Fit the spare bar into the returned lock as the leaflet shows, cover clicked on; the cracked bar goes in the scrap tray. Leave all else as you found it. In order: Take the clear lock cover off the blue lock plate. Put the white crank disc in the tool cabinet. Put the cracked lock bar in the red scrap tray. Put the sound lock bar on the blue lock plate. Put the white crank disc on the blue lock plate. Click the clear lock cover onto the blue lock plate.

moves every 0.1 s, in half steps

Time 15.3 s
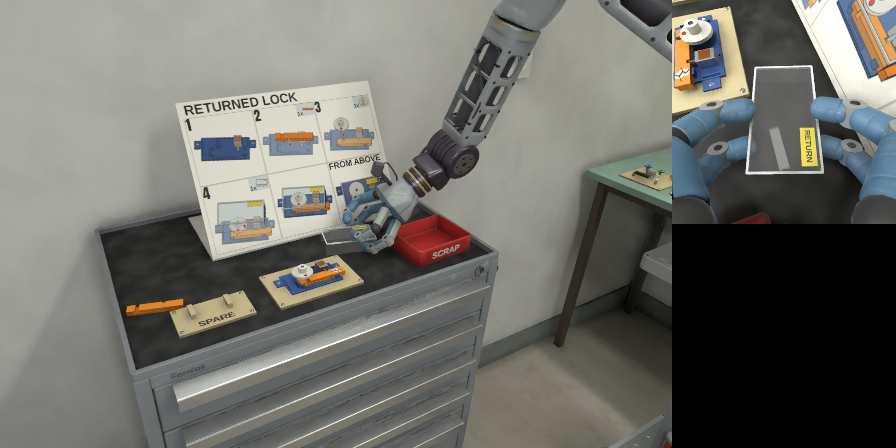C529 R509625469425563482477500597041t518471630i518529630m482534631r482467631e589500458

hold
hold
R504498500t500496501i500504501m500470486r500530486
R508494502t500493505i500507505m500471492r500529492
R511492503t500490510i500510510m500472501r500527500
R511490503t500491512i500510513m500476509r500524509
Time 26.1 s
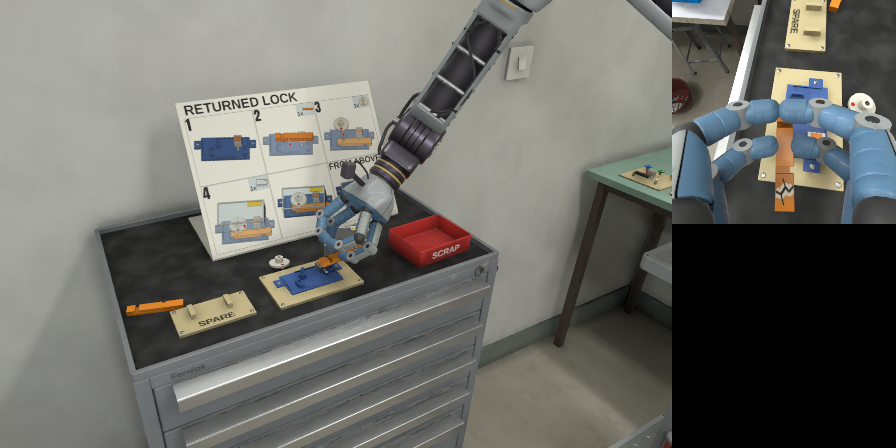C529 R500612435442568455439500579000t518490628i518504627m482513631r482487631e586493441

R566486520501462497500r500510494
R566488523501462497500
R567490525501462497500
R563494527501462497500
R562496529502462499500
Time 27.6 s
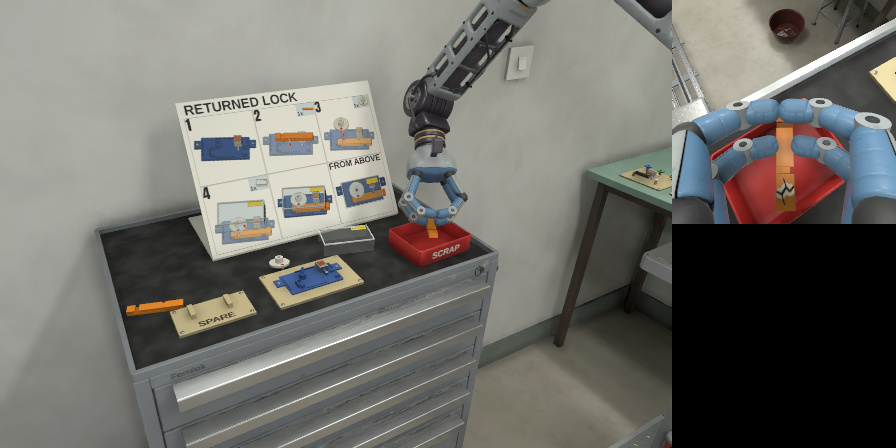C529 R547612458499572430400500501000t518490628i518504627m482513631r482487631e596496463

R509512509
hold
hold
R499500498
R499502498
R497510499
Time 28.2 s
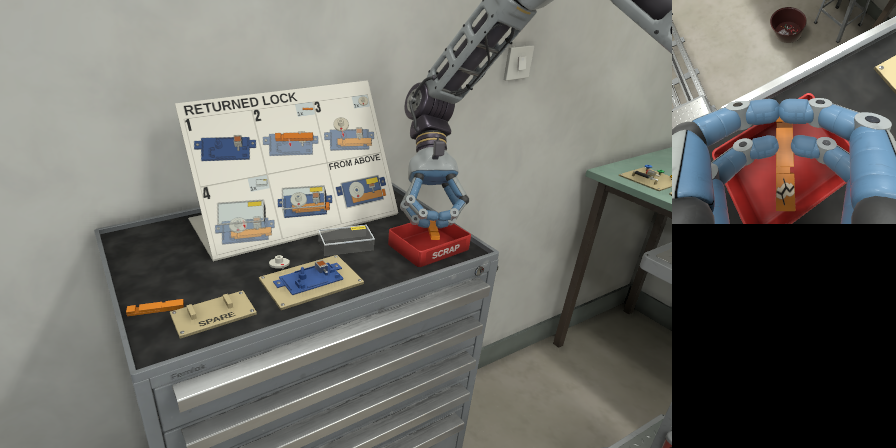C529 R547614459499572430400500501000t518490628i518504627m482513631r482487631e596497464

R494520501500498500500
R494532501
R496538500
R497536499
R500530500
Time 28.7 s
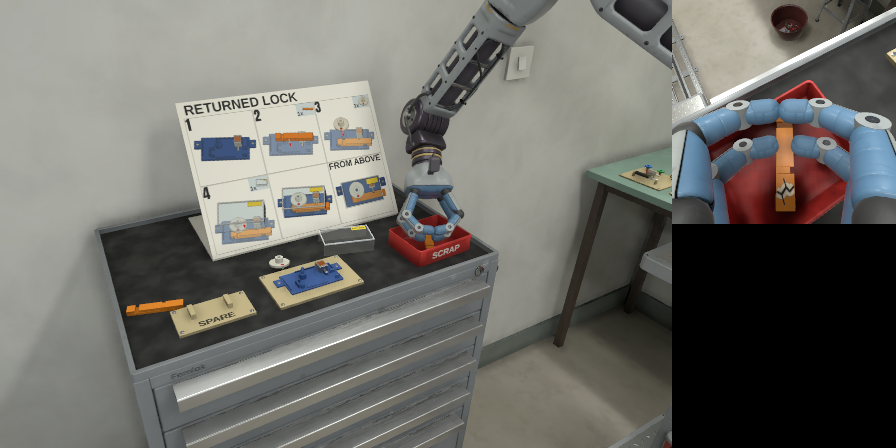C529 R546622459500572430400500500000t518490628i518504627m482513631r482487631e592503466

R500518500
hold
hold
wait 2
R500498500
Rt500497501i500504501m500495497r500505496
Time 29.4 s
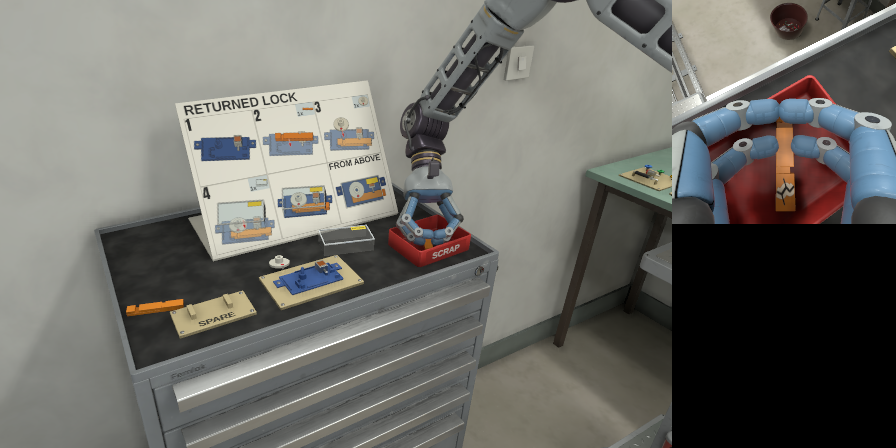C529 R546623459500572430400500500000t518490628i518504627m482513631r482487631e592504466

R500498500t500491502i500513503m500503499r500496498
Rt500487503i500518503m500509499r500490499
Ri500515502m500511500r500489500
R500498500i500509501m500508501r500492501
R500484500t500498500
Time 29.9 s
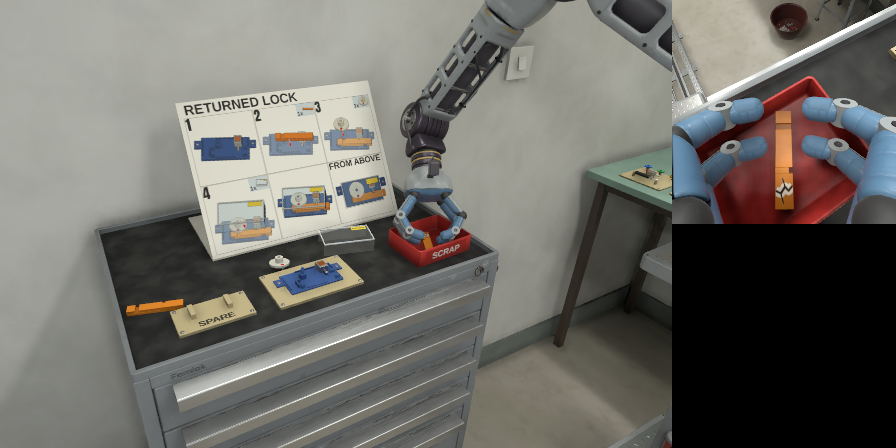C529 R546623459500572430400500500029t518477631i518522630m482523631r482477630e592504466

R500468500m500501500
R489462497
R475466491
R448476481499506498500
R424482471497512499500
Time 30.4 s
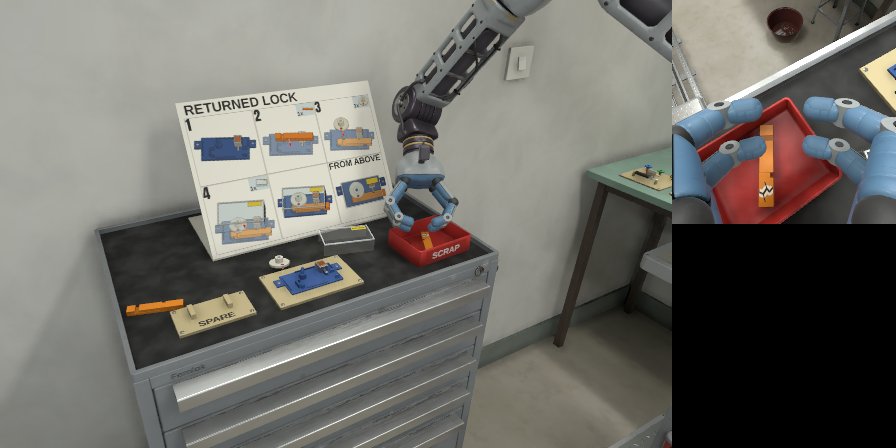C529 R538615456498572430400501503031t518476631i518523630m482523631r482476630e592500463

R404490464496522500500
R397492464494532501500
R394494463492538502500
R393496461490540503500
R392498462491540505500
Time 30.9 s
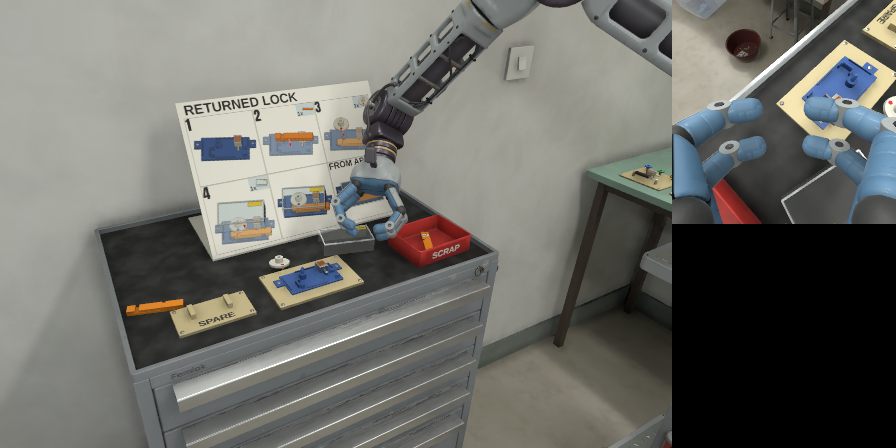C529 R511613447477567429405501532031t518476631i518523630m482524631r482476630e585505457

R392500462491540505500
R392500459493542504500
R392502459493542504500
R392502459494542506500
R393504461493542508500
